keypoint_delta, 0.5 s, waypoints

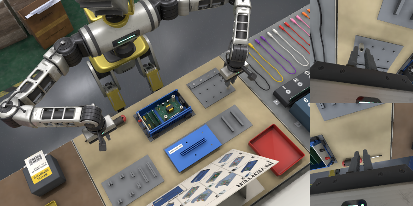R -263 1035 388, 0 100 0, -85 0 -53, 11. L 256 1097 662, 0 100 0, -85 0 -52, 19. Base. Camera 1155, -6 89 46, 100 7 0

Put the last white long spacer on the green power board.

R500501500 L500519500 B500500500
